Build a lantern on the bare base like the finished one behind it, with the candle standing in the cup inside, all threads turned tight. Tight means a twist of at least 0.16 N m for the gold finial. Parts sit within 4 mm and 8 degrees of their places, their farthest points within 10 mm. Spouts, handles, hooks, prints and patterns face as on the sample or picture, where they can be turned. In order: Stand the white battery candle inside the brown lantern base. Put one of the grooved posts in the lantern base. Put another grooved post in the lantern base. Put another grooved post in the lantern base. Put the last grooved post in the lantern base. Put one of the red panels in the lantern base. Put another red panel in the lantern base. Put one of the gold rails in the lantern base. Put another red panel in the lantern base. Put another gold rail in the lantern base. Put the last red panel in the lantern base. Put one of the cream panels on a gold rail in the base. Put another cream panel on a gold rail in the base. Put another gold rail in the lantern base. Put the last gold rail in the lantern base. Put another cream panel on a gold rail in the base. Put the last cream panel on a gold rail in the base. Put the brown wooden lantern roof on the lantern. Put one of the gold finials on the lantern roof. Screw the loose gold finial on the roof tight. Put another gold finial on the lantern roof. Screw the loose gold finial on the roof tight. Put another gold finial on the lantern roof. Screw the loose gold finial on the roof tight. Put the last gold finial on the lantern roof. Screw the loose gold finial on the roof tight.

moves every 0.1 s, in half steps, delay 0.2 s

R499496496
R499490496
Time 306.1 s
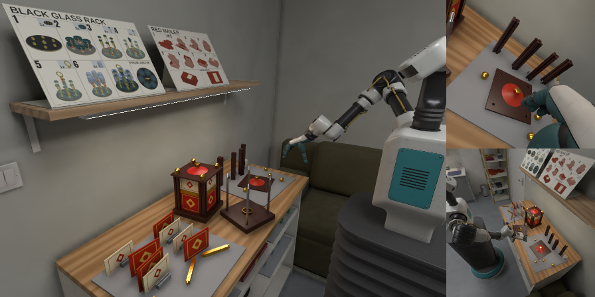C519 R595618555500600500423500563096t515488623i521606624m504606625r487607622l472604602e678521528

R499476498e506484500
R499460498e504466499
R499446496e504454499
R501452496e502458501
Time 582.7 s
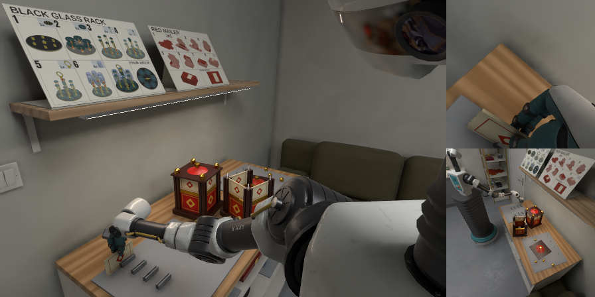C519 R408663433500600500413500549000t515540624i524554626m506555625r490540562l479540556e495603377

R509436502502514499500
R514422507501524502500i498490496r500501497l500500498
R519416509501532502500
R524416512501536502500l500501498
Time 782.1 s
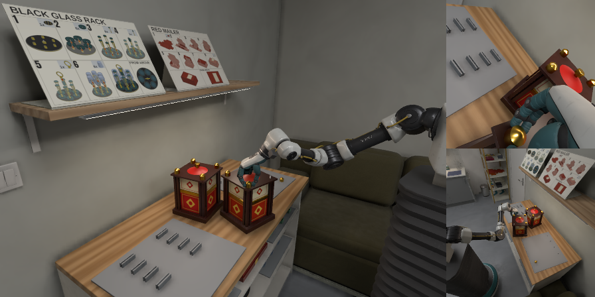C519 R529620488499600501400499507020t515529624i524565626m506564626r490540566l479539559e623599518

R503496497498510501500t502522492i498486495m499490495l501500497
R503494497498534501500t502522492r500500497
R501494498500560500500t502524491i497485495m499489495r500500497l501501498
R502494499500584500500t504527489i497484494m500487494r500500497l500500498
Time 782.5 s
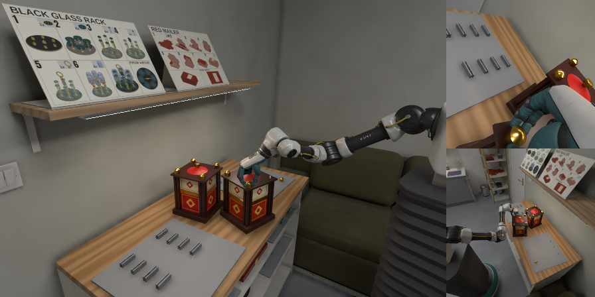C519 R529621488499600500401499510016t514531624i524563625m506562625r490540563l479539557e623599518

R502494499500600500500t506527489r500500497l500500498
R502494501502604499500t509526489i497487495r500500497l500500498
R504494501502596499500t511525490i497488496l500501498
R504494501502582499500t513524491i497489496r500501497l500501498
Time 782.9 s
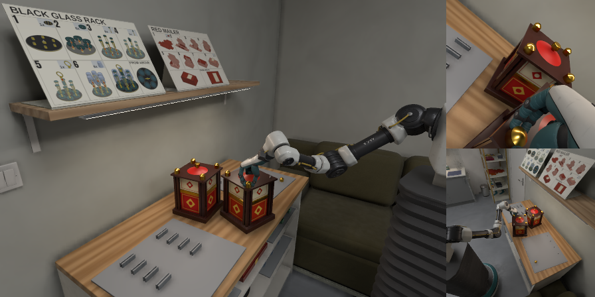C519 R528621488500600499425500566015t508531623i524561625m507563625r490540559l479540554e619603495

R507494502502558499500t514524491l500501498
R507494502502530499500t515523491i498490496
Rt515523492i498491497m498486494r499501499l500501499
hold
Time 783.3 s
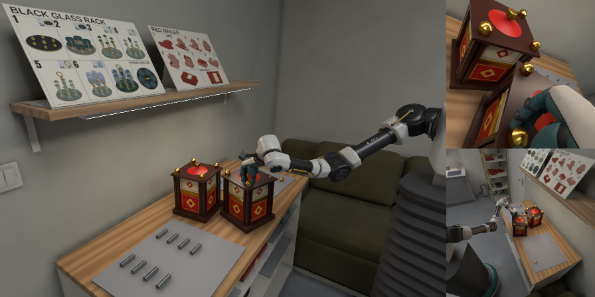C519 R528621488500600500458500591015t509532623i525560625m507564625r490541557l478541552e615598482

hold
R505492503500498500500t512518494i497492497m500490495r500501500
R505494503500494500500t504507499i499497499m500496499
R505494503500486500500t499499500i500501500m500501500r500499500
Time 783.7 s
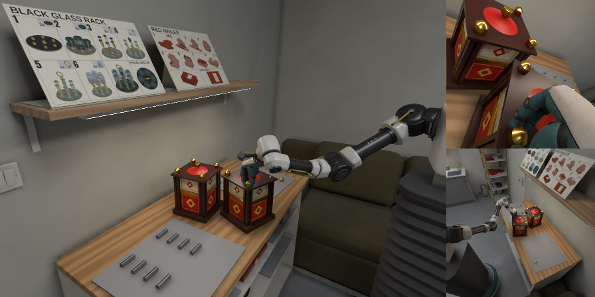C519 R528621487500600501458499591015t511532623i525561625m505563625r490542556l478542551e615598482

R505494503500476500500t499497500i500503500m500503500r500499500
R505494503500458500500t499496500i500504500m500505500
R504494501500438500500t502495500i499506500m501505500r500499502l500500502
R502496501498420501500t504496500i499506500m501503500r500499506l501498505
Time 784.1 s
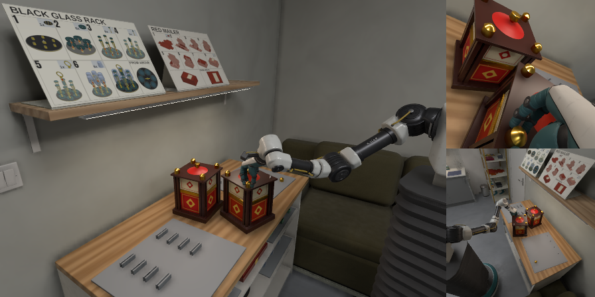C519 R529620488500600501444499583022t510528624i526564625m505566625r490541556l478542551e617600487

R502496499498412501500t505505501i498496501m501495500r500499509l501497508
R502496499500414500500t503505501i499496500m500495500
R503496497500424500500i499494500m500495500
R503496497498442501500t500501500m500497500
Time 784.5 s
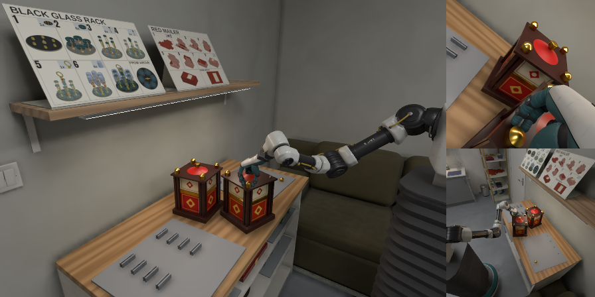C519 R529620488500600501409499541022t515528625i524565626m506565625r490540565l479539559e621603506

R503496497498462501500t501512496i499493498m500495498r500500499l500500499
R503496497t502524492i498487496m500491496r500500497l500500497
R503496497500500500500t503531488i498483494m499488494l501500497
R503494497500522500500t501522492i498487496m500491496r500500497
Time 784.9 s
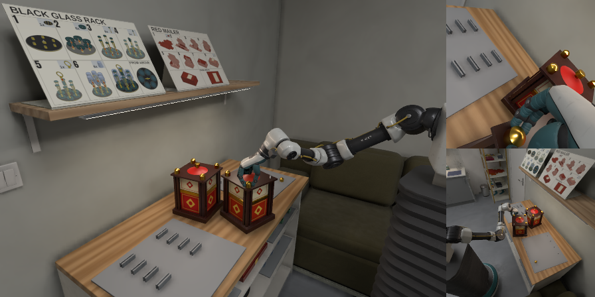C519 R529621488499600500401499513017t516530624i524564626m506562625r490540564l479539558e623600516

R503494497500542500500t501520493i498488496m500492496r500500497l501501497
R501494498500564500500t502519493
R502494499500580500500t503520493r500500497l500500498
R502494499500588500500t506523492i497488496m499490496r500501497l500500498
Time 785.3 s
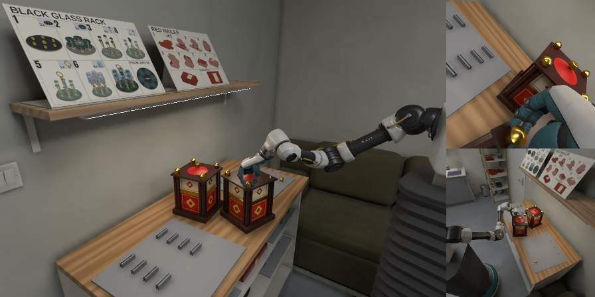C519 R529621488499600500407500537016t512531624i525563625m507563625r490540561l479540555e622603507

R504494499500588500500t509525490i497487495m499489495l500500498
R504494499502578499500t512526490m499488495r500501498l500501498
R504492499502562499500t514525491r500501498
R504492499502536499500t517524491l500501499
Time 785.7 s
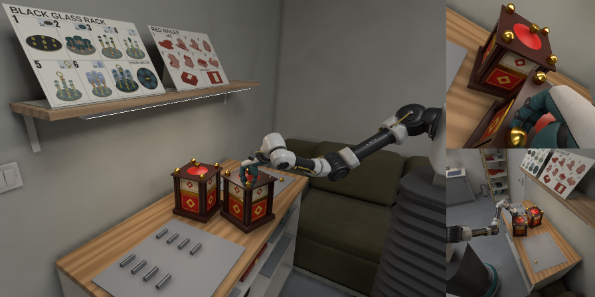C519 R529621488500600500442500581013t506533623i524561625m506562624r490541558l479540552e617601488

R504492499500516500500
Rt519522492i497489496m500490495r499502499l500501499
Rt520520493m500490496
Rt521520493m500491496
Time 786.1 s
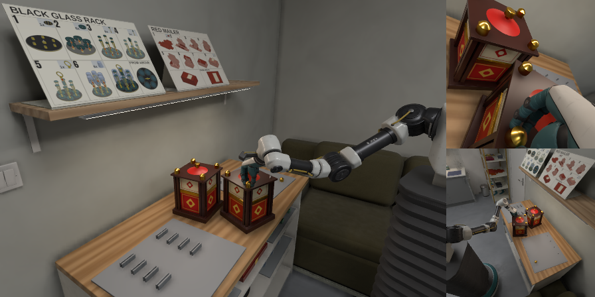C519 R529621488500600500455500589012t505534622i525561625m506562624r490542556l478541551e615598483

R504492499500498500500t511510498i498495498m500495498
R504492499500494500500t499500500i500499500m499500500r500499500
R502492499500488500500t499498500i500502500m500502500
R502492499500486500500t500496500i500504500m500504500
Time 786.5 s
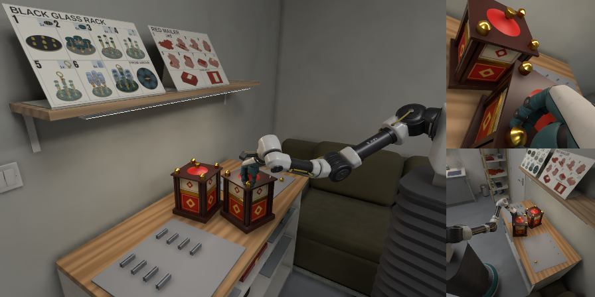C519 R529621488499600500453500588014t506533623i525562625m506563625r490543556l478542551e616599484

R504488499500488500500t503492500i500507500m500507500r500500502l501499502
R504482501t508492501i499507500m500508500r500499504l500499503
R505466503500496500500t508495501i499503500m500504500l501498506
R508446508500492500500i499501500m500500501r500499506l500499504
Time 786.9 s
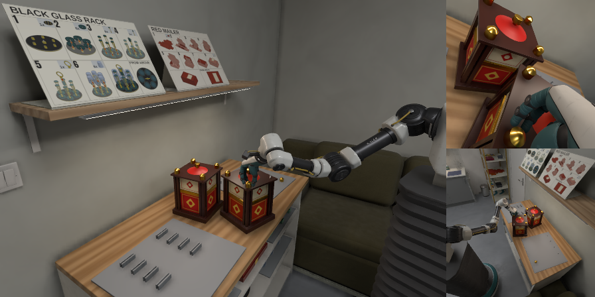C519 R529619488499600500447500585029t508525623i525569625m506570625r490542558l478541552e616600486

R518440520500482500500t503495500i499505500m500503500
R533442537500472500500m500504500r500500504l500500502
R545452552500466500500r500500502
R551460561500466500500r500500502l501500502
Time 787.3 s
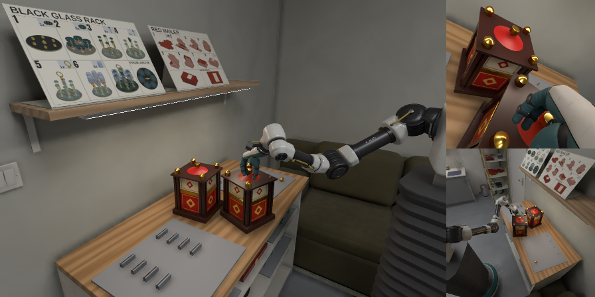C519 R531609491499600500438499578038t514520624i524574625m506573625r490541564l478540557e616599494

R550470557500474500500
R543482546
R535490538l500500501
R527498530
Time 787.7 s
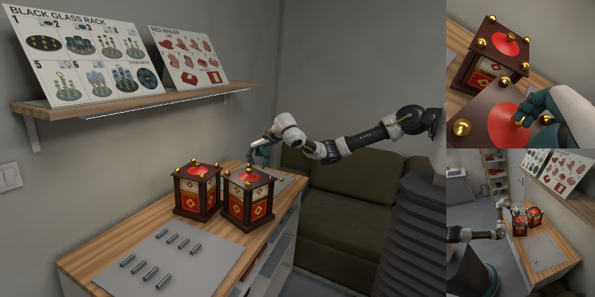C519 R541604503499600500425499566041t514519624i524575625m506575625r490541566l479540559e622593524

R519504518
R512508507499500498500
hold
R501500498
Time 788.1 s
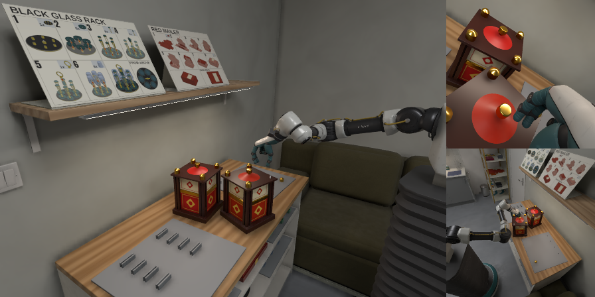C519 R545605507499600500425499566041t514519624i524575625m506575625r490541566l478539559e626573542

hold
hold
hold
hold
